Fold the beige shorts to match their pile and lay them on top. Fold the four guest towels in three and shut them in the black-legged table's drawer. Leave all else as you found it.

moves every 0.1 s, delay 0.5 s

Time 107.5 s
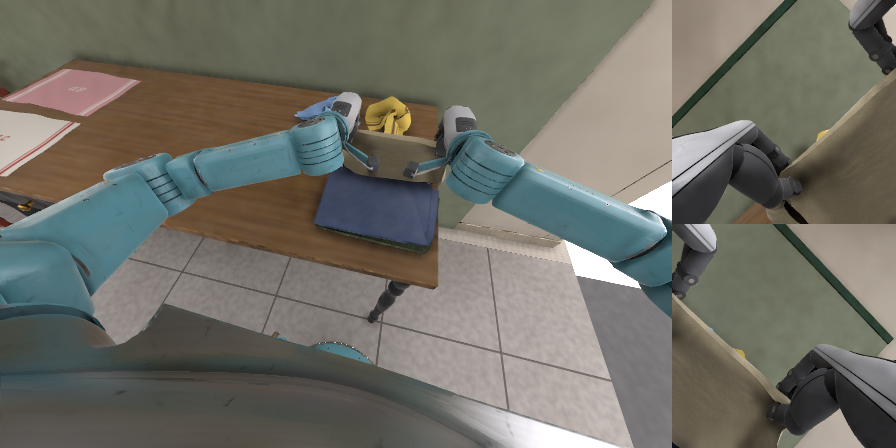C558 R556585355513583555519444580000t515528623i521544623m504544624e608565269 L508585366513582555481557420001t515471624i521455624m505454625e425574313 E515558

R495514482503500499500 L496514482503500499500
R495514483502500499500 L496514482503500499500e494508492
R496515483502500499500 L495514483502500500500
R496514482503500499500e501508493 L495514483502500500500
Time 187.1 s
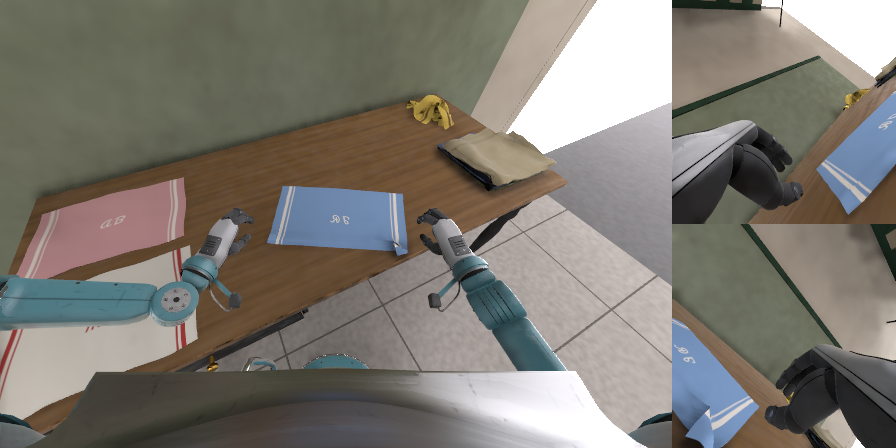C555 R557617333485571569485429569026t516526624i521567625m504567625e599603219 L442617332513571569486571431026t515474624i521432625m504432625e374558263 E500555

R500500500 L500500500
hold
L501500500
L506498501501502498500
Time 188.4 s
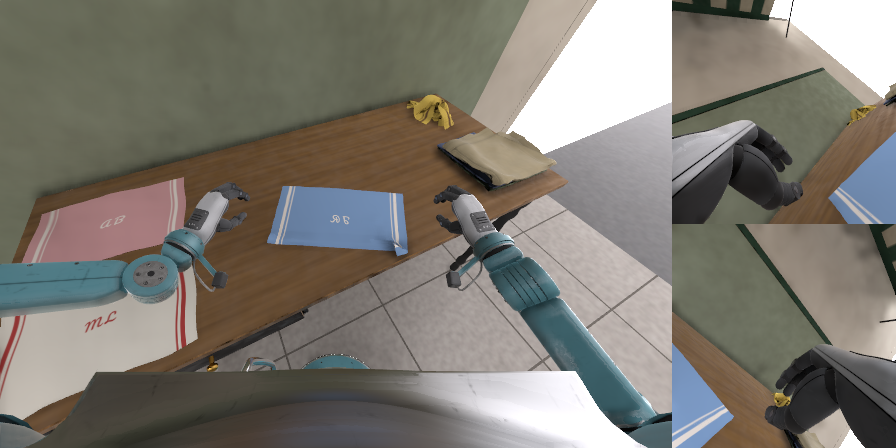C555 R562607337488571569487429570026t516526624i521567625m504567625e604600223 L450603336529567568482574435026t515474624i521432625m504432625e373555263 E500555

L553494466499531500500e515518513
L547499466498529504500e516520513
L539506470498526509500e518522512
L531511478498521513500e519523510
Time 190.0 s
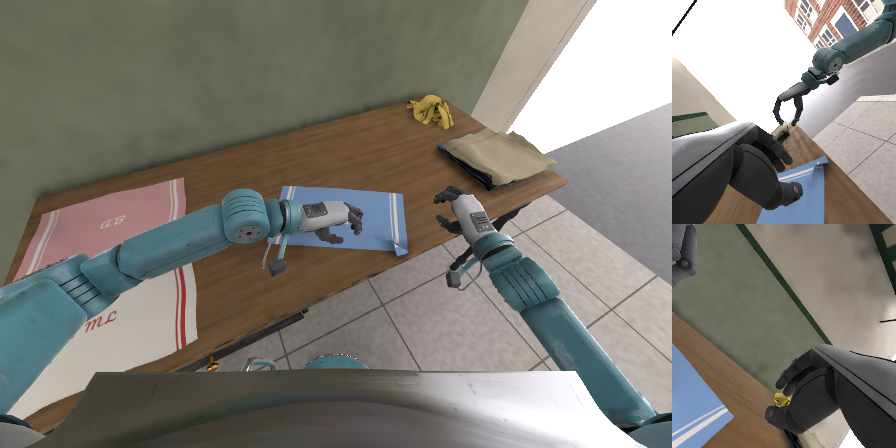C555 R562607337488571569487430570026t516526624i521567625m504567625e604600223 L505610325534593515419537454026t515474624i521432625m504432625e405589278 E500555

L469508512493471505500e519512492
L472508507493475504500e517510493
L476507503494479503500e514508494
L481506501495483502500e511506496
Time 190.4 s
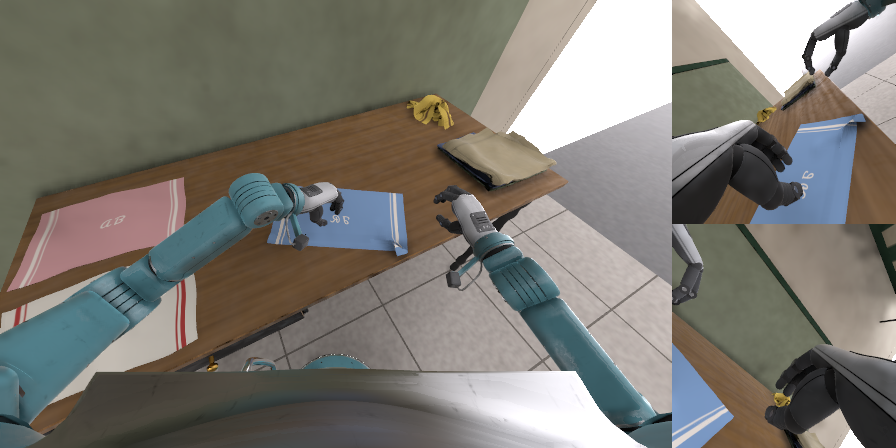C555 R562607337488571569487430570026t516526624i521567625m504567625e604600223 L492614339512598515443519420026t515474624i521432625m504432625e416597276 E500555

L487505499496488502500e507504497
L493503499498493501500e505502499
L497501500
hold
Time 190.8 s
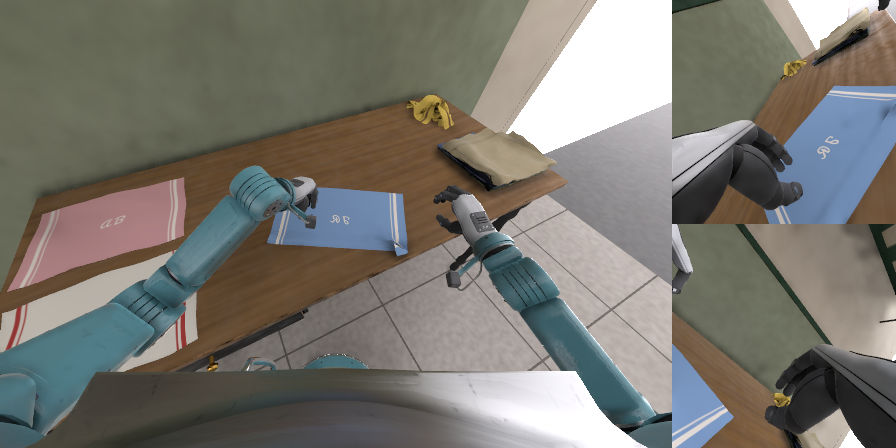C555 R562607337488571569487429570026t516526624i521567625m504567625e604600223 L479617343503600506479506402026t515474624i521432625m504432625e423602273 E500555

hold
R491504503494502500500 L500501500
R481508505488504500500 L500503500
R476510506485504499500 L500504500
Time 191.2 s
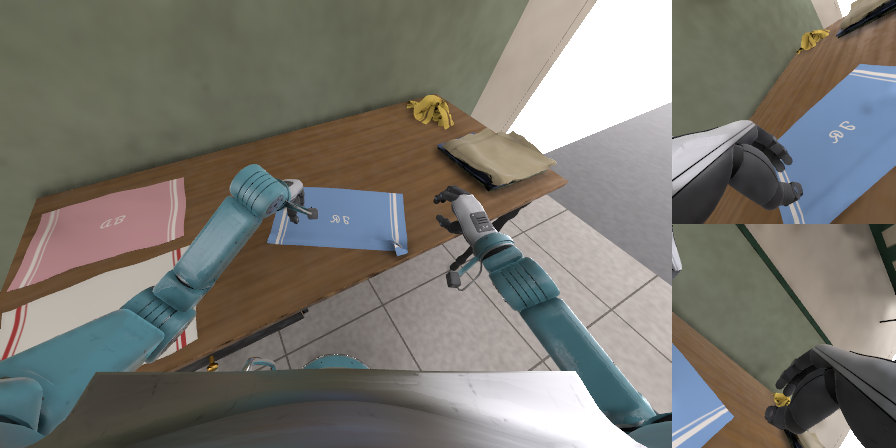C555 R562607337488571569487429570026t516526624i521567625m504567625e604600223 L474619343500600502494502400026t515474624i521432625m504432625e425603272 E500555

R476510505485504499500 L500503500499500500500
R477510505485504499500 L501503500
R477510506484505499500 L501503500
R476511506484505500500 L500504500
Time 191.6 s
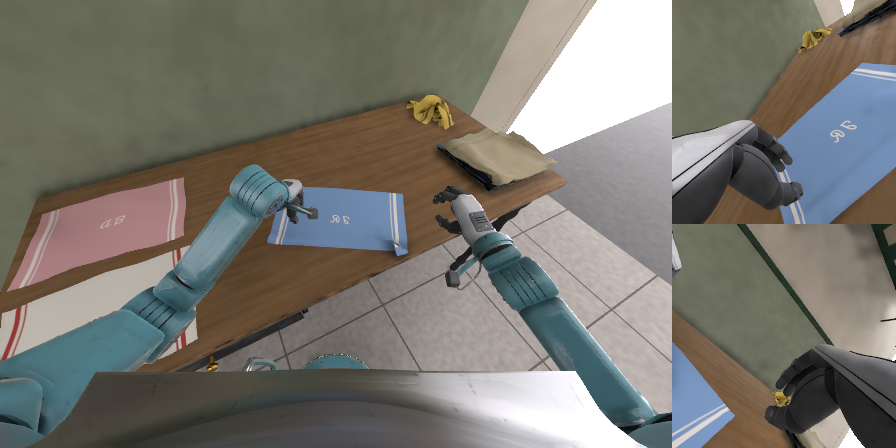C555 R560608338489575566488433574026t516526624i521567625m504567625e603602228 L474619343500600502494502400026t515474624i521432625m504432625e425603272 E500555

R476511506485504500500 L500504500
R477510506485504499500 L500503500
R477510506485504499500 L501503500
R477511506485504499500 L501504500
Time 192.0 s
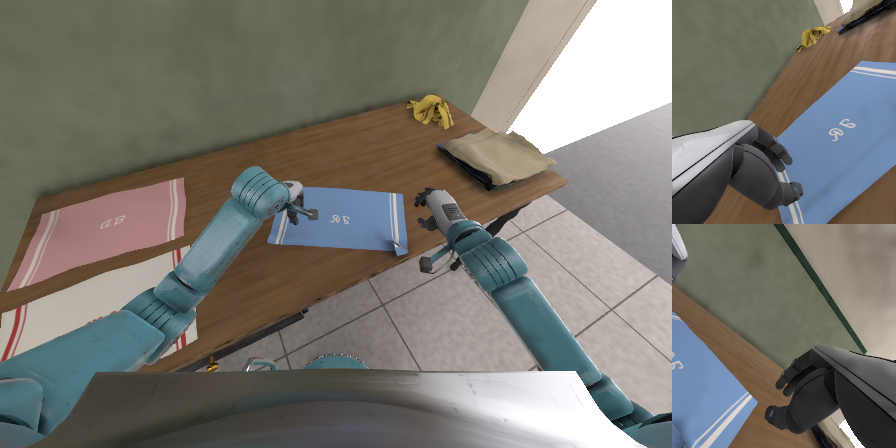C555 R550613339494587548493451587026t516527624i521567625m504567625e594607241 L474621343500600501494501400026t515474624i521432625m504432625e425603272 E500555

R477511506485504499500e473497530 L500504500
R477511506485505499500e478493532 L500503500
R478512506486505500500e484491530 L500504500
R485515504491503500500e496492519 L501511500
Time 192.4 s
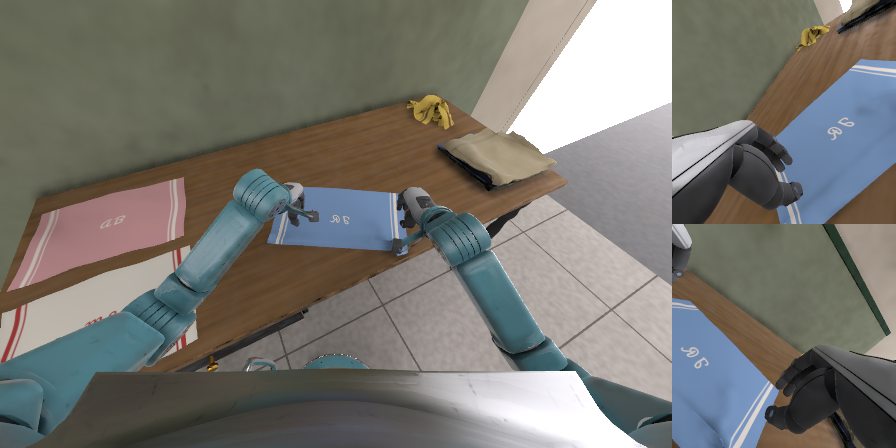C555 R540618341497596528498472596026t516527624i521567625m504567625e581610253 L474622343500600501494501400026t515474624i521432625m504432625e425603271 E500555

R492520502e507496507 L501518500
R496523500e507500498 L501522499
R496523501 L501523500
R495522501 L501523500
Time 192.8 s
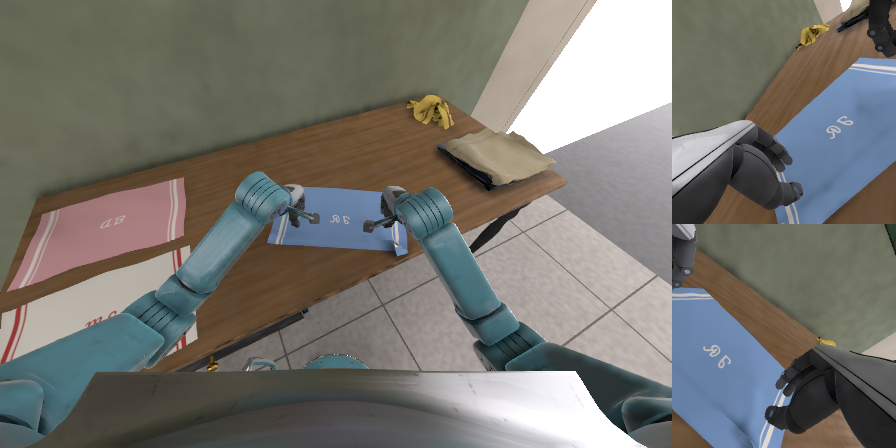C555 R531623342500600507505493600026t516527624i521567625m504567625e571608266 L475624343500600501494501400026t515474624i521432625m504432625e425604270 E500555

R496521501 L501522500
R498514500 L501514500
L500505500
hold
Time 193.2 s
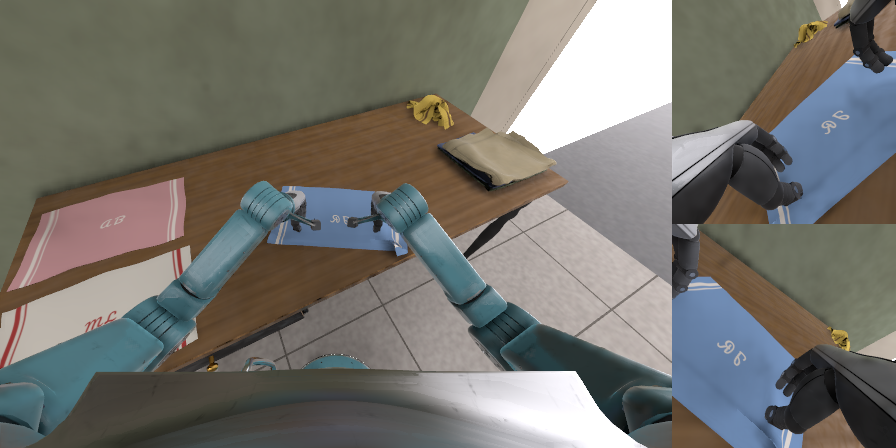C555 R527631343500600501506499600026t516527624i521567625m504567625e573607267 L475631343500600501494501400026t515474624i521432625m504432625e425605267 E500555

hold
hold
hold
R500501500
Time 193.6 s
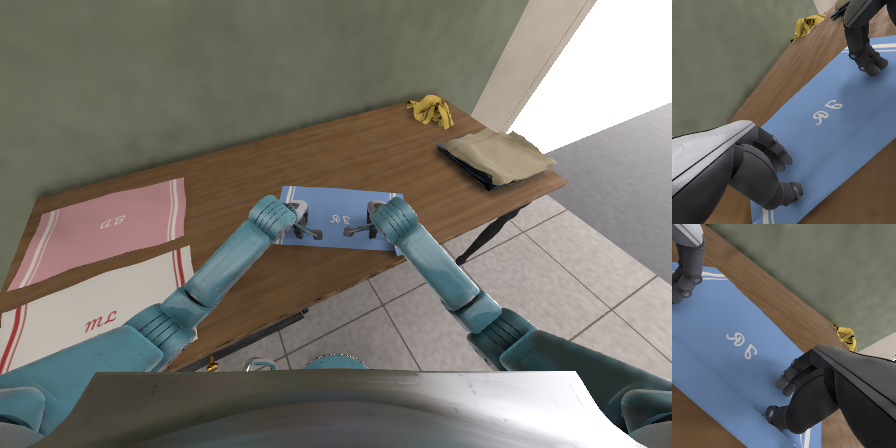C555 R526638343500600501506499600026t516527624i521567625m504567625e572608265 L475638343500600501494501400026t515474624i521432625m504432625e425606265 E500555

L500501500
R500502500 L500502500
L500502500
R500502500
L500501500
R500502500 L500502500
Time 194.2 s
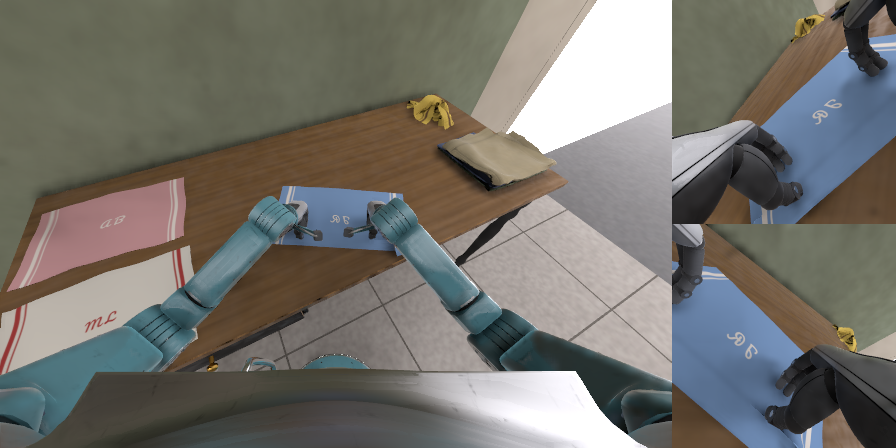C555 R526638343500600501506499600026t516527624i521567625m504567625e572608265 L475638343500600501494501400026t515474624i521432625m504432625e425606265 E500555

hold
R500502500 L500502500
hold
R500501500
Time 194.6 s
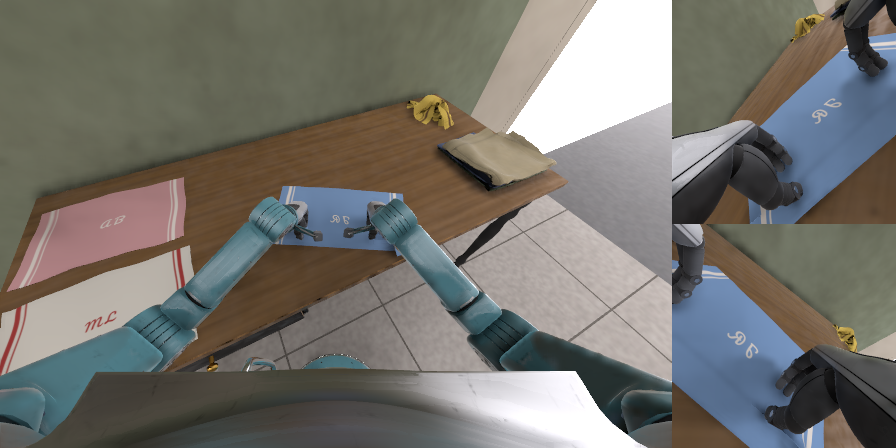C555 R526639343500600501506499600026t516527624i521567625m504567625e572608265 L475639343500600501494501400026t515474624i521432625m504432625e425606265 E500555

R500501500 L500501500
hold
hold
hold
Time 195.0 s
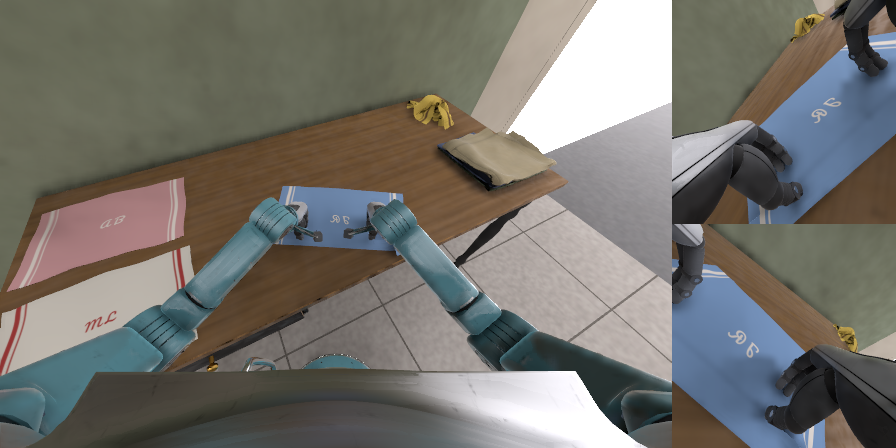C555 R526640343500600501506499600026t516527624i521567625m504567625e572608265 L475640343500600501494501400026t515474624i521432625m504432625e425607265 E500555

hold
R500501500 L500501500
R500502500
L500502500
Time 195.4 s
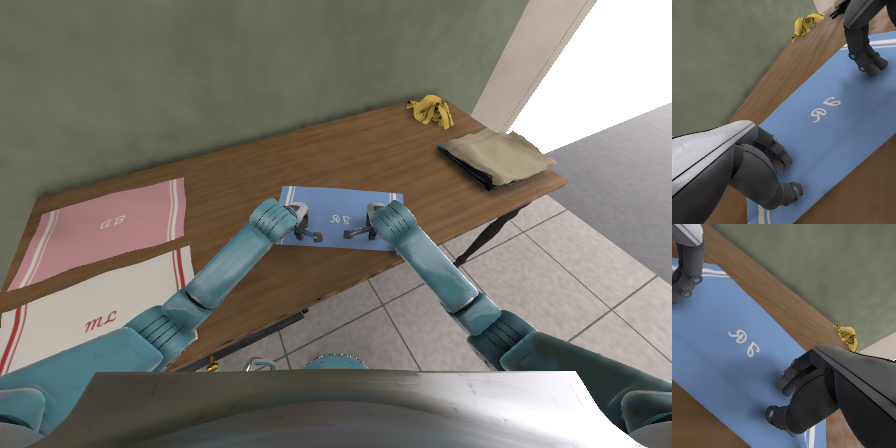C555 R526640343500600501506499600026t516527624i521567625m504567625e572608265 L475640343500600501494501400026t515474624i521432625m504432625e425607265 E500555

R500502500 L500502500
Rt499500500 L500502500
L500503500
R500502500
L500502500
Rt500499501
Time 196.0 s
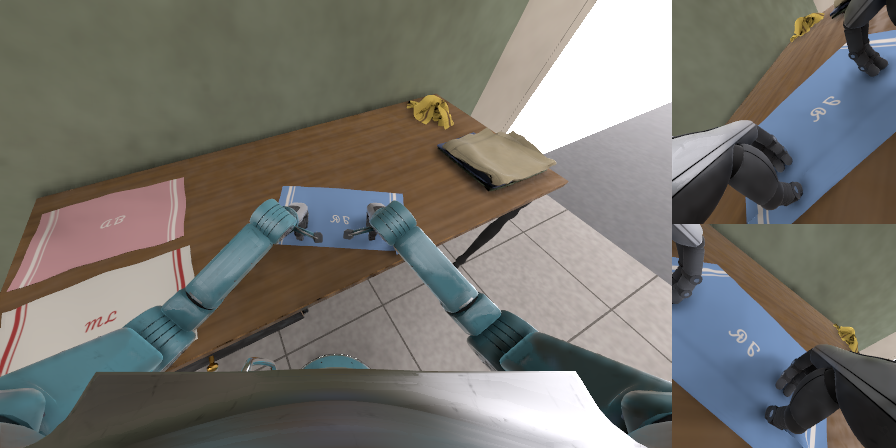C555 R526641344500600502506498600026t515527624i521567625m504567625e572608265 L475641343500600501494501400026t515474624i521432625m504432625e425607265 E500555

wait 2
Rt500498500
Ri500501500m500501500 Lt501503501i500498500m500499500
R500502499t500491500i500506500m500506500 L500502499t501509501i500493500m500493500
R500502497t500484500i500512500m500512500 L500502498t501517500i500488500m500487500
R500502496t500476499i500516500m500516500 L500502496t501525499i500484500m500484500
R500502496t500471498i500518500m500517500 L499502495t501530498i500483500m500483500
R500502496t501469496i500518500m500518500 L499502496t501532496i500482500m500483500
R500501496t501470494i500518500m500518500 L499501497t501529494i500485500m500482500
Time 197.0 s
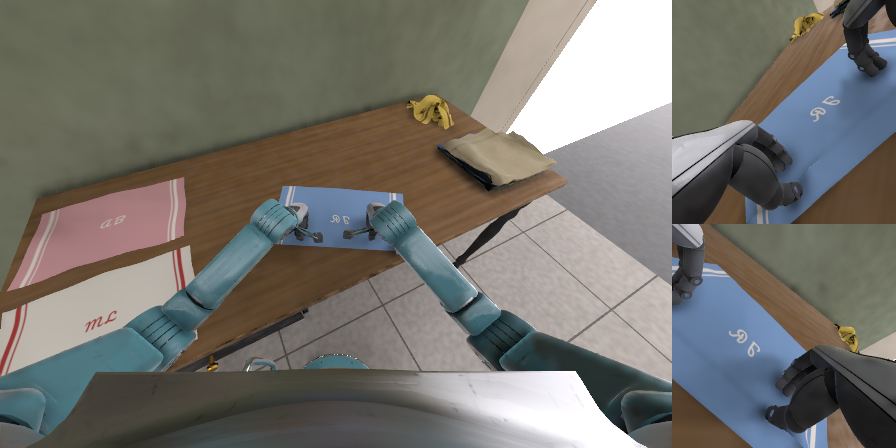C555 R526640344500600501506499600026t515526624i521568625m504568625e572608265 L475641343500600501494501400027t515474624i521431625m504432625e426607265 E500555

R500501497t501476493i500515499m500520500 L500501497t501523492i500485499m500479500
R500501497t500498500i500509499m501517499 L500502497t499503499m500482499
R500501497t499508503i500504499m501512498 L499502496t498492503i500495499m500488498
R500501497t499509503m501505499 L499501496t499488505m500494499
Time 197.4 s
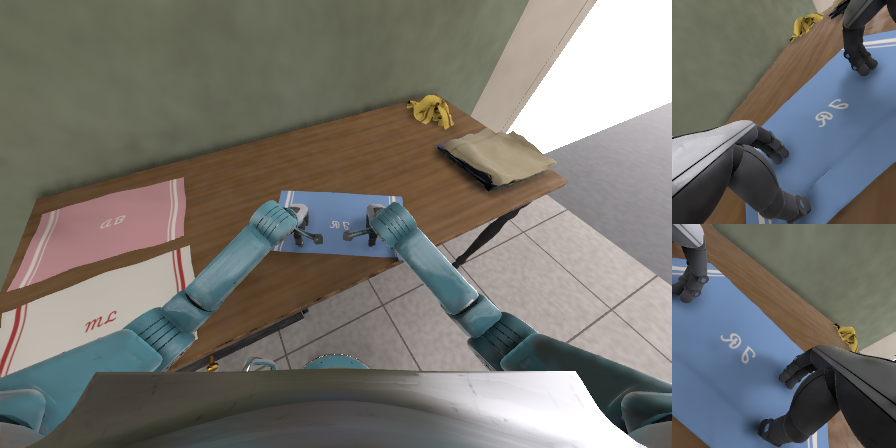C555 R526641342500600501506499600072t515500624i521587625m504587625e572609264 L475641342500600501494501400073t516501624i521412626m504413625e425607264 E500555

R500501497m500497500 L500500497
R500502497t500503501m500495501 L500501498m500502500
R500502497t500503501 L500502497m500506501
R500502496m499497501 L500502497t500499500m500507501
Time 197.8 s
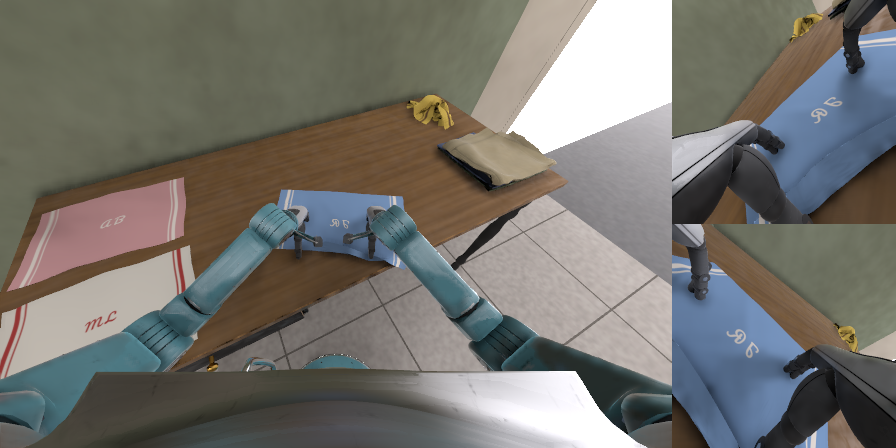C555 R526641341500600502506498600096t516480620i521605624m504609625e573609262 L475641340500600501494501400096t516523619i521395624m504390625e425607262 E500555

R500502496 L500503496m500507501
R500502496m499497500 L500503496m500507501
R500503496m500498500 L500503496m500507502
R500503496m500498500 L500503496
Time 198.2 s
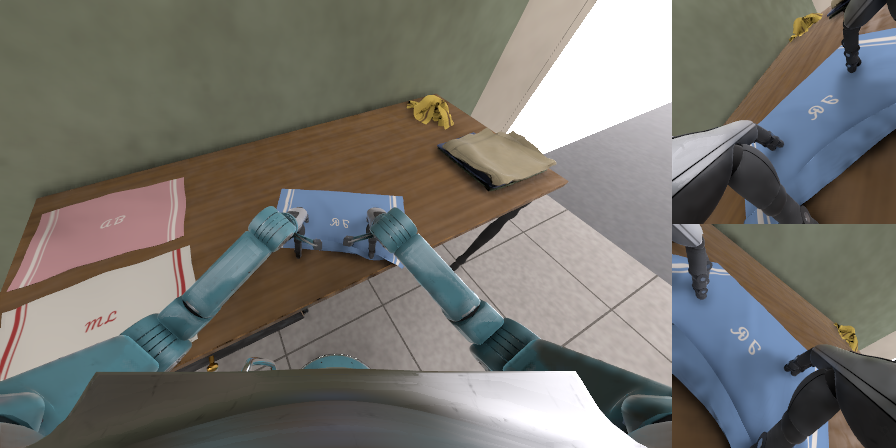C555 R526641340500600501506499600096t515487622i521606624m505609625e573609262 L475641339500600501494501400096t516513623i521394624m504387624e424608261 E500555

R500502496 L499503495t499501500m500506502
R500502496 L499503495m500507502
R500502496t500501500 L499503495
R499502496 L500503496498500501500
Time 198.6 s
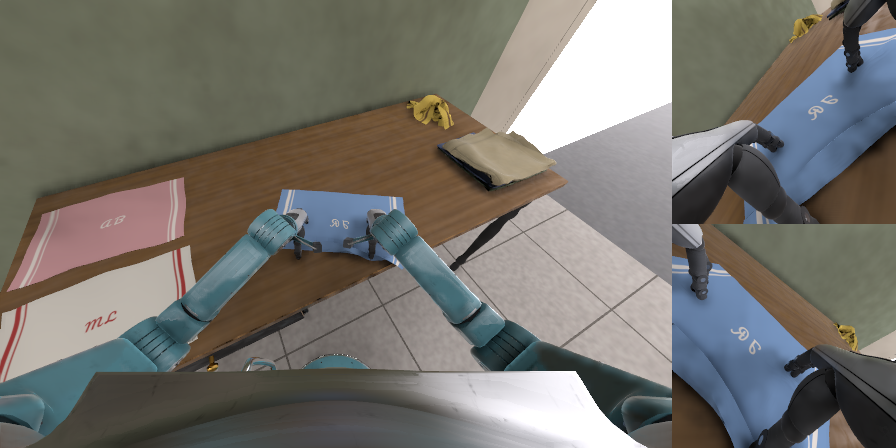C555 R525641338500600501506499600096t515489623i521606624m504606625e573610261 L475641338500600502494502400096t516512623i521394624m504391624e424608260 E500555

R499502496m501499501 L500503496
R500503497 L500503495
R500503496 L499503495
R500502496t501502500m500499500 L499503495
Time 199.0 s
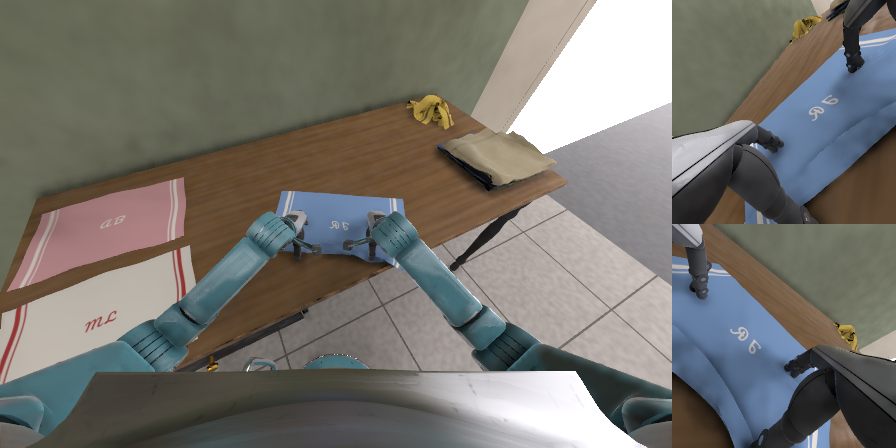C555 R525641337500600501506499600096t515489623i521606624m504606625e573610260 L475641337500600502494502400096t515513623i521394624m504393625e423608259 E500555

R500502496 L499503496
R500502496 L500503496
R500502496 L500503496
R500502496 L500503495m500505500
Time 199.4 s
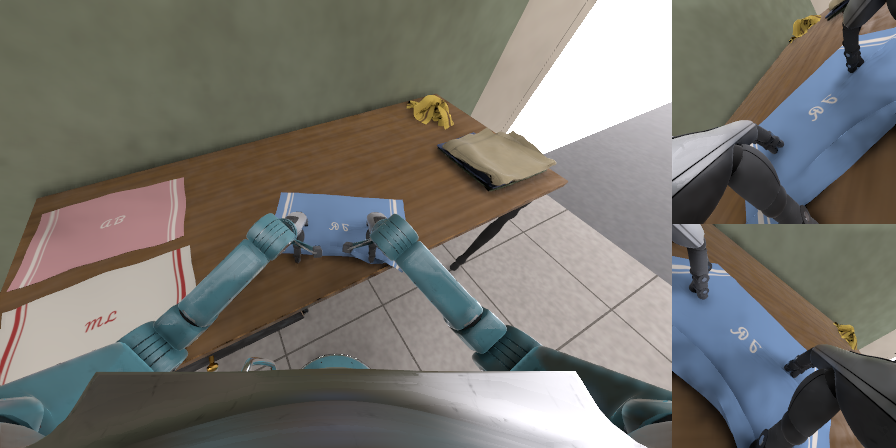C555 R525641336500600502506498600096t515490623i521606624m504606626e574610259 L475641335500600502494502400096t515513623i521394624m504394626e423609258 E500555

hold
Lm500504500
hold
L499502499m501502501
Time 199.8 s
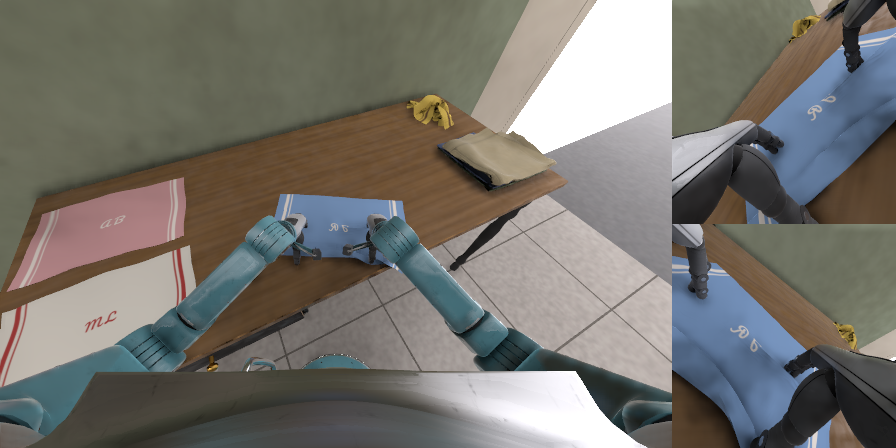C555 R525641334500600501506499600096t515493623i521606624m504606625e574610258 L475641334500600502494502400096t515513623i521394624m504394626e423609257 E500555

R500502499t501500500
Rm500500501 Lm500501501
Rm500500501 Lm500501501
Rm499500500
R500498500m500500499 L500498500
R500490500 L500490500m500501500
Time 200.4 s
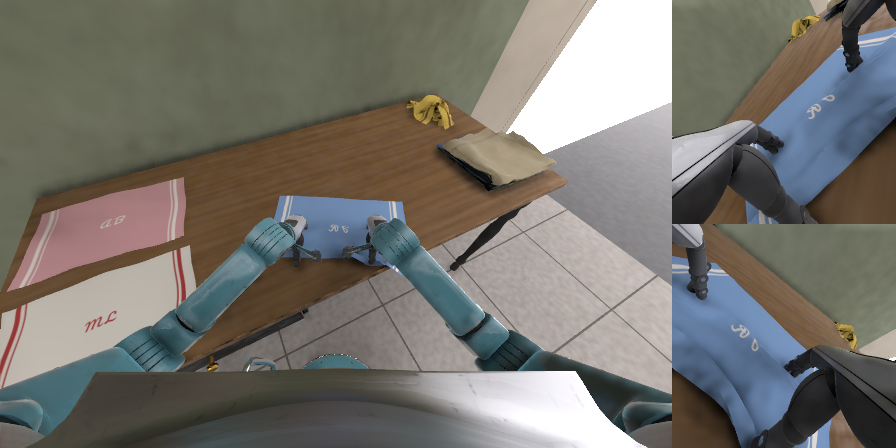C555 R525641333500600501506499600096t516493623i521606624m504606625e574611257 L475641333500600502494502400096t515513623i521394624m505395625e423609257 E500555

R500481501500499500500 L500481500m499500500
R500477500t499496500 L500476500499500499500m500498499
R504479504t499495500 L497478504
R514484513 L491484512
R523488520 L486488519m500499500
R526489522 L485490521
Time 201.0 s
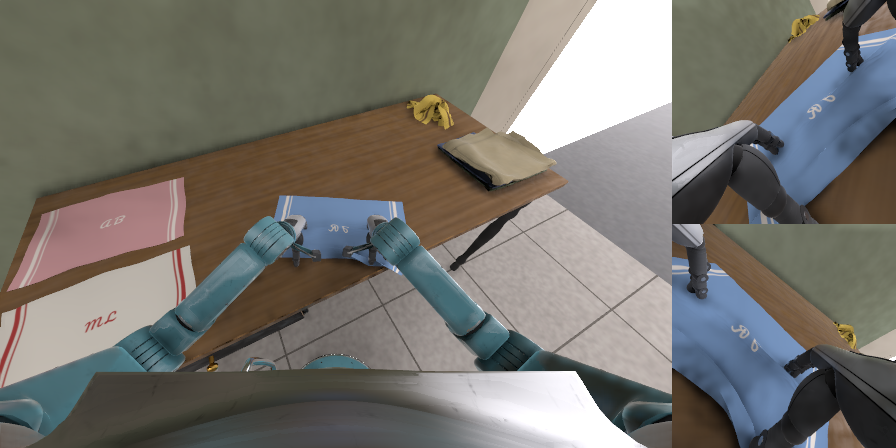C555 R525638333500600501506499600096t516493623i521606624m504606625e574610258 L475638332500600501494501400096t515513623i521394624m505396626e423609258 E500555

R526489522 L485489521
R526489521 L485489521
R526489521 L485489521
R526489522 L485489521
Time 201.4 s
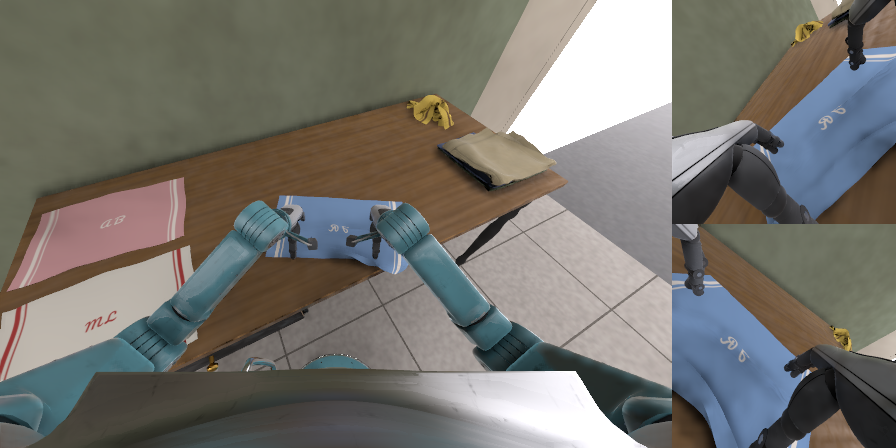C555 R529630336500600501505499600096t515488623i521606624m504606625e576608263 L472630336500600500494500400096t515513623i521394624m504394625e422607263 E500555

R526490522 L485489521
R526489522 L485489521
R526489522 L485489521
R525489521 L485489521
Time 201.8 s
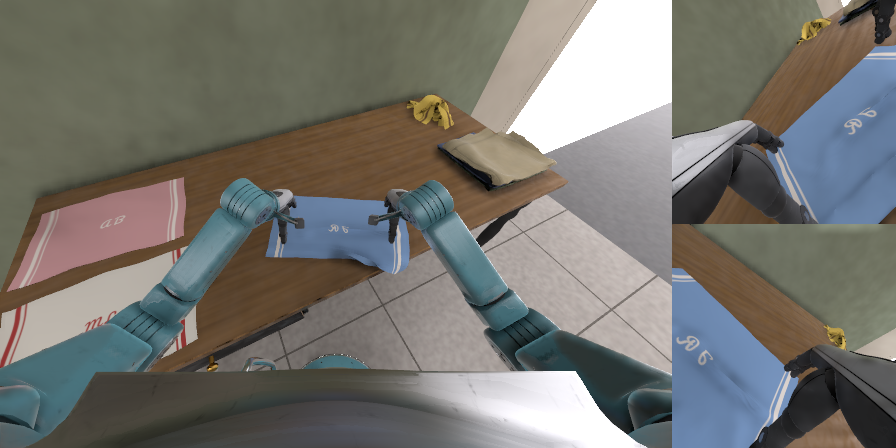C555 R540626345500600501505499600096t515488623i521606624m504606625e581605268 L466626344500600500494500400096t515513623i521394624m504393625e420603269 E500555

R521491517 L487491517
R511495509
L498499502
hold
